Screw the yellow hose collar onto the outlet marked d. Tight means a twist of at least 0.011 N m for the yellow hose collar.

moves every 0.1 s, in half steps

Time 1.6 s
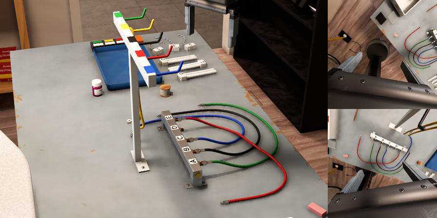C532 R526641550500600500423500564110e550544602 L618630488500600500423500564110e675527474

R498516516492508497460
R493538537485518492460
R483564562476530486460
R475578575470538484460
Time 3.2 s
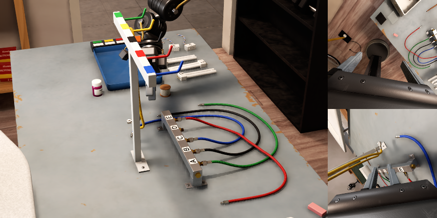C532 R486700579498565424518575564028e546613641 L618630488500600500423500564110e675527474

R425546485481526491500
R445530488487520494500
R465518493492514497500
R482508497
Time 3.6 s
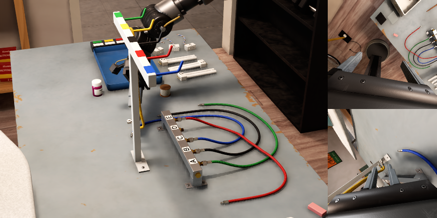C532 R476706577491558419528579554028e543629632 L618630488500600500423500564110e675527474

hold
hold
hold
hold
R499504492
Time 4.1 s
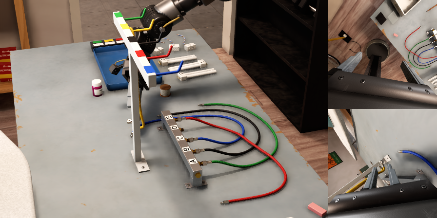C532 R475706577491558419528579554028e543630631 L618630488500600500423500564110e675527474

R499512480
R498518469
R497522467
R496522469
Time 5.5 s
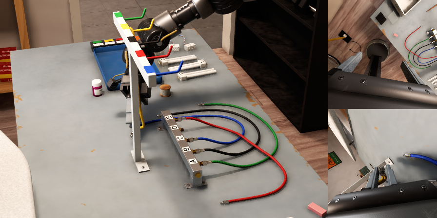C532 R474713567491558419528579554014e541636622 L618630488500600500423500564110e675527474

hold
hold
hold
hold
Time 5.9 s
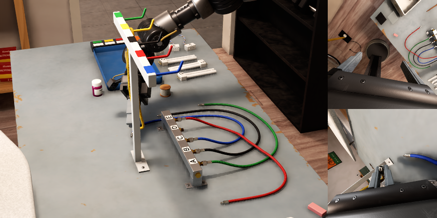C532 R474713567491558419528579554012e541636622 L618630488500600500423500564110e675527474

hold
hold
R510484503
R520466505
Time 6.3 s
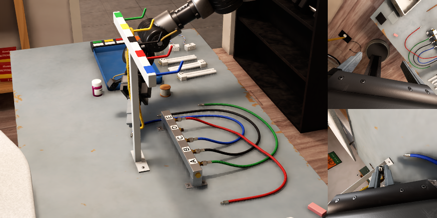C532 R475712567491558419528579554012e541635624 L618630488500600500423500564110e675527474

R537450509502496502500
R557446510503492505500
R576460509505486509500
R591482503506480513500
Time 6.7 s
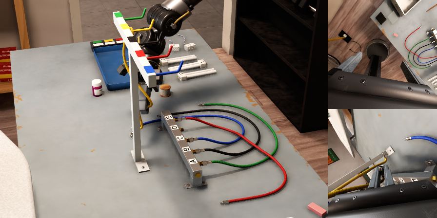C532 R485702569493560421523579558012e545623639 L618629488500600500423500564110e675527474

R595502501508476515500
R592508503508476517500
R592514503510476518500
R594516505514476516500
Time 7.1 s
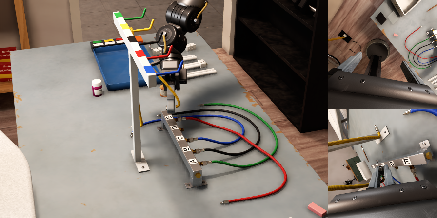C532 R504704569498565424503576565012e547611644 L618630488500600500423500564110e675527474

R591522503522476517500
R582528504530476518500
R558532502538480517500
R536534503544486516500
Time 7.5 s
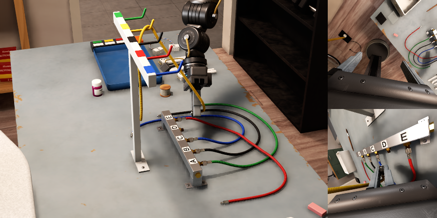C532 R521709570500578438483561577012e547605644 L618630488500600500423500564110e675527474

R512532502548492515500
R497530504548496515500
R487528504548500515500e488576468
R486528502551502513500e483586451
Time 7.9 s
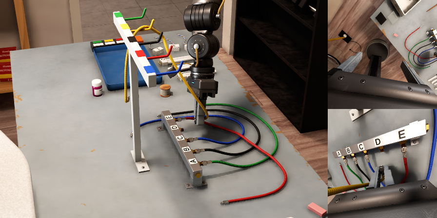C532 R521716571493594467475530592012e546615641 L618630488500600500423500564110e675527474

R484524500551502513500e479590434
R484522500549500513500e479590420
R482518499545500512500e478576412
R482512497541502512500e476552410
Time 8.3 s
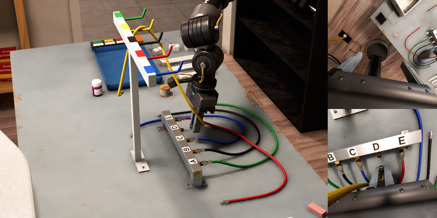C532 R518720571484599500473496596012e542632627 L618630488500600500423500564110e675527474

R484508498533502509500e479530422
R490506497523500507500e479506436
R494504499514502504500e485494464
hold
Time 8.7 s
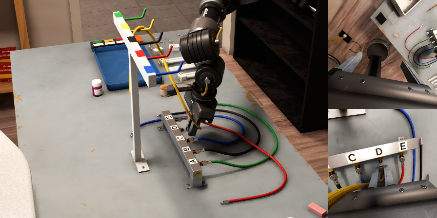C532 R515721571479596517474478594012e538635615 L618630488500600500423500564110e675527474

hold
hold
hold
hold
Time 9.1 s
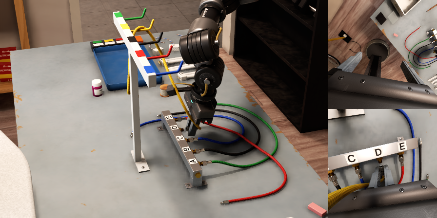C532 R515722571479596517475478594012e537635614 L618630488500600500423500564110e675527474

hold
hold
R496498499503496496500
R492498499503494494500
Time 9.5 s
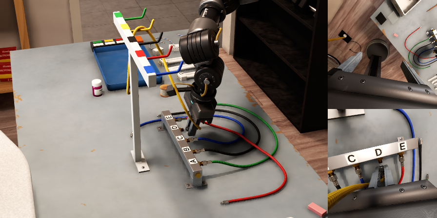C532 R515721571480596517474478594012e537635614 L618630488500600500423500564110e675527474

R490498497503494494500e493490491
R492500497e493488491
R492498497
R496498497498500500500
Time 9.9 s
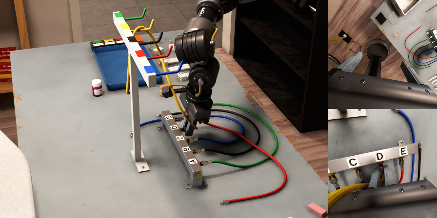C532 R513721570482597518471477593012e536633612 L618629488500600500423500564110e675526474

R499500496490500499500
R499500496480500495500
R501500494465500491500
R501500492451500487500
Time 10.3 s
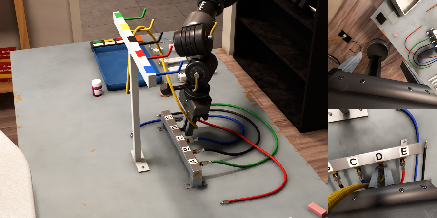C532 R513721570485599505471491595012e538630621 L618630488500600500423500564110e675527474

R501500492445500486500
R501500492445500486500
R501498490446500484500
R499498490446502484500
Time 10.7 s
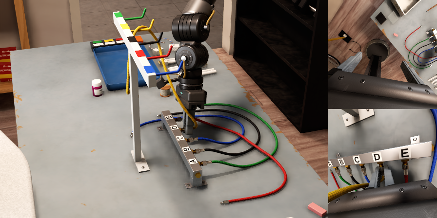C532 R514721569496594466472531591012e543621636 L619629489500600500423500564110e675527474

R499496490443502486500
R499496492447500486500
R499496492453500487500
R499496494461500490500
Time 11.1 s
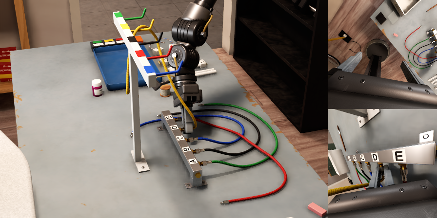C532 R514721567505574433477566572012e546620640 L618629488500600500423500564110e675527474

R503496496477500495500
R505498497
R506498499
hold
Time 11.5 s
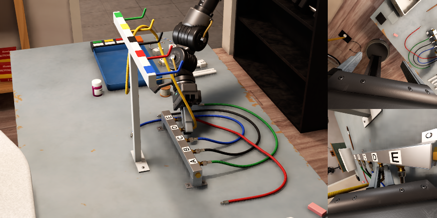C532 R514720567506567426479573565012e547622641 L618630488500600500423500564110e675527474

hold
hold
hold
R506498499500500500510
hold
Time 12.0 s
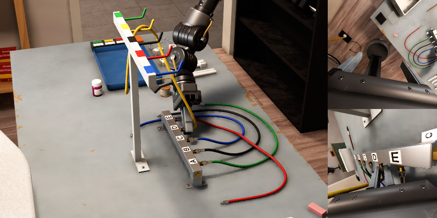C532 R514720567506567426479573565012e547622641 L618630488500600500423500564110e675527474

hold
hold
hold
hold
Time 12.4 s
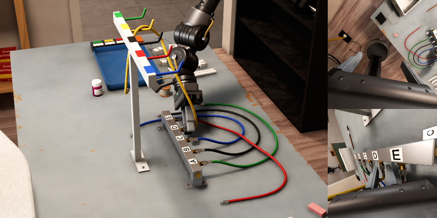C532 R515720567506567426479573564022e547622641 L618629488500600500423500564110e675527474

R498504500518502505500
R496506501551504513500
R497506506578504521500
R501504510592502523500
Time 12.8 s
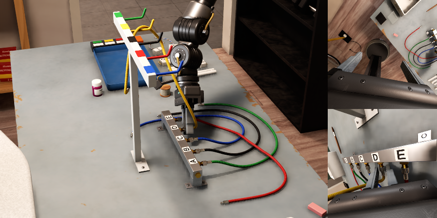C532 R514722568499586449476549584022e545619639 L618630488500600500423500564110e675527474

R498502512595502526500
R494500513595502526500e457576375
R491496507580500523500e457560363
R492494501554500518500e468532386
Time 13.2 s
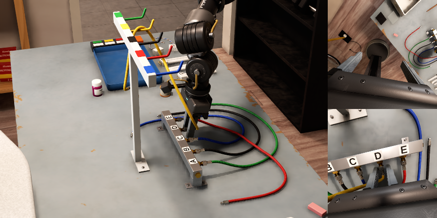C532 R514722570482598508474488596022e538631619 L618630488500600500423500564110e675527474

R496496501529500510488e483512433
hold
hold
R502500500
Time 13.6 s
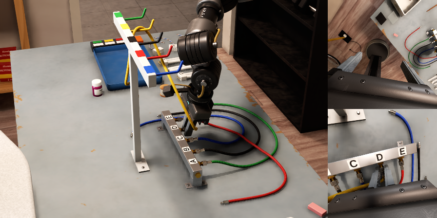C532 R513721570478596520475475593012e535632611 L618629488500600500423500564110e675527474

R502502498488502496500
R505504495461502488500e513462577
R507504491438500481500
R507504491422500479500
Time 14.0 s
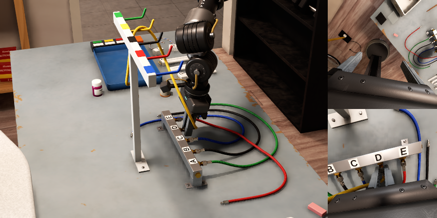C532 R513722569485599496475500597013e538625624 L618630488500600500423500564110e675527474

R506500489418500478500
R504496488416500478500
R503492490422500479500
R501490492432500482500
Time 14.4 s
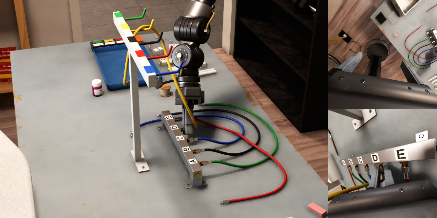C532 R514721567499581441479557579012e545618639 L618630488500600500423500564110e675527474

R503492496453500487510
R500494498478500495500
hold
hold
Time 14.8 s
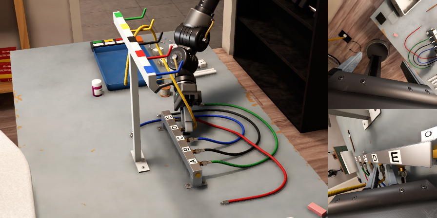C532 R514720567504566425483574565022e546622640 L618629488500600500423500564110e675527474

R500502500520500505500
R499506504551500513500
R499508508578500521500
R503506510592500523500
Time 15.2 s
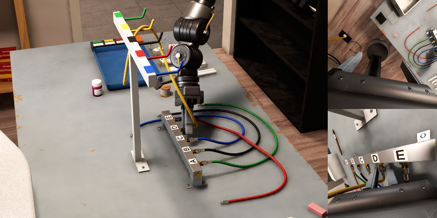C532 R513722567497586449478550584022e544618639 L618630489500600500423500564110e675527474

R502502512596500524500
R498500512595498526500e455568374
R493496509580498521500e457556363
R493494503554498516500e470534387
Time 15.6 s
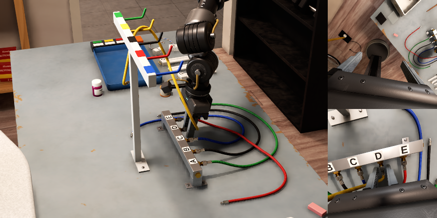C532 R513722570482598508475488596022e537628618 L618630488500600500423500564110e675527474

R498494502529500508500
R502498502514500504500
hold
hold
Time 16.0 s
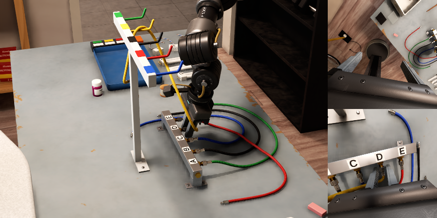C532 R513721570478595520475475593022e535630610 L618629488500600500423500564110e675527474

hold
hold
hold
R502498500500500500487
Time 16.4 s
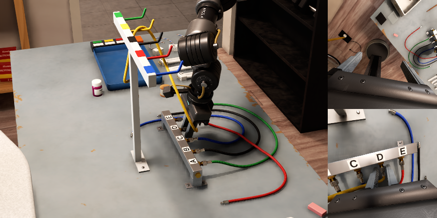C532 R513721570478595520475474593022e535630610 L618630488500600500423500564110e675527474

hold
hold
hold
hold
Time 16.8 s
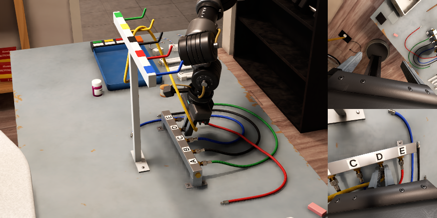C532 R513721570478595520475474593012e535630610 L618630488500600500423500564110e675527474

hold
R500502498496500499500
R503504496473500492500
R503504492448502485500
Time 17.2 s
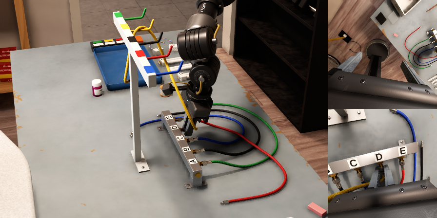C532 R513721570481598508475487596012e536629615 L618630488500600500423500564110e675527474

R505504491428500480500
R505502491420500479500
R504498488418500478500
R504496488420500479500
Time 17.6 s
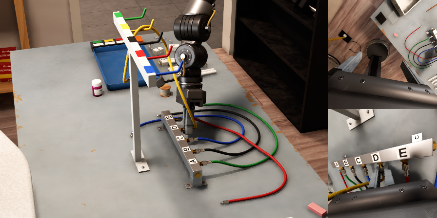C532 R514721568496588453477545586012e543618637 L619629489500600500423500564110e675527474

R501494490428500480500
R501492492440500483510
R501494496465500491500
hold
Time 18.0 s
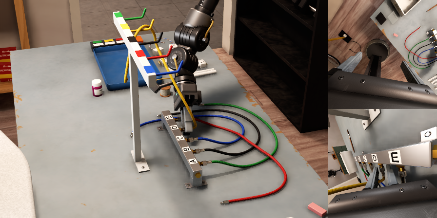C532 R514720567504566425482574565022e546621640 L618630488500600500423500564110e675527474

hold
R500500500506502503500 L502500498
R500504502531502510500
R499506504560504519500
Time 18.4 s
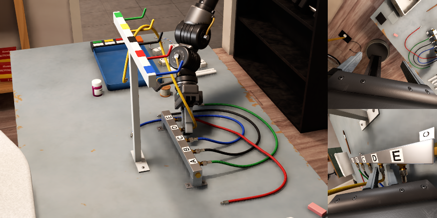C532 R514721567500576435480564575022e546620640 L618629488500600500423500564110e675527474

R499504508577502525500
R501502510583502528500e476508458
R500502512585500528500
R497500510581500528500
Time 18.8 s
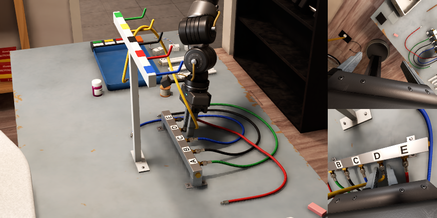C532 R514722569482597486474509596022e541620632 L619629488500600500423500564110e675527474

R493498507560500521500
R494496501537500513487
hold
R502500502506500501500
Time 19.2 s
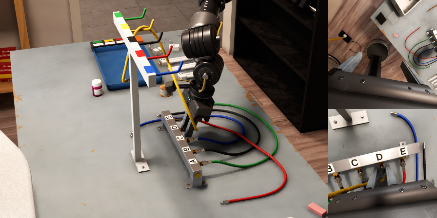C532 R513721570474596508475485596013e537628619 L618630488500600500423500564110e675527474

hold
R502500498498500498500
R505502497477500493500 L500500500
R505504493453500487500
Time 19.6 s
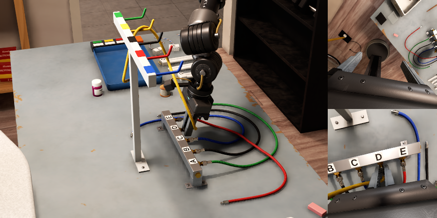C532 R513721570477597498474496597012e538626622 L618630488500600500423500564110e675527474

R507502491436500483500
R507500491428500480500
R506498489424500479500
R505494491426500479500
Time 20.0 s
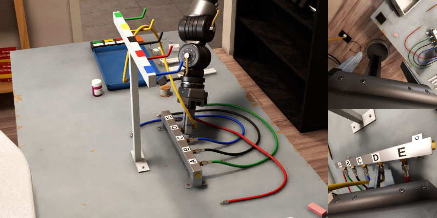C532 R513721568490586449477548585012e544617639 L618629489500600500423500564110e675527474

R503494492434500483500
R503494494445500486510
R503494496469500492500
R502496498490500497500
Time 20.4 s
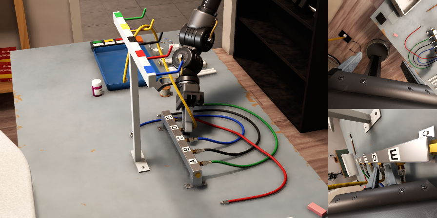C532 R513720567497565424482574565022e546620641 L618629488500600500423500564110e675527474

hold
R502502500506500501500
R498504500531502508500
R497506504560502517500
